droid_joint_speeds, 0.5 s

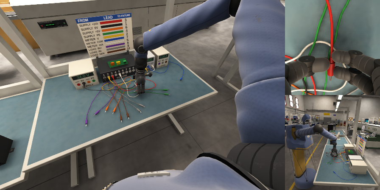R joints 111 33 -126 112 -58 8 -10, 713 -154 27, 1 6 -100, -100 7 0, 3, tips 0 -16 159, 15 8 161, -15 12 160. Torso joints 677. Base. Head -15 48. Camera 134 -26 640, 64 -17 -75, -26 -97 0

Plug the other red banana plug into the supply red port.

[0.18, -0.14, 0.14, -0.01, -0.12, 0.22, 0.26, 1.00, 0.000, 0.006, -0.004, 0.000, -0.005, -0.003, 0.000, -0.006, -0.003, -0.002, 0.000, 0.000, 0.000, 0.00, 0.00]
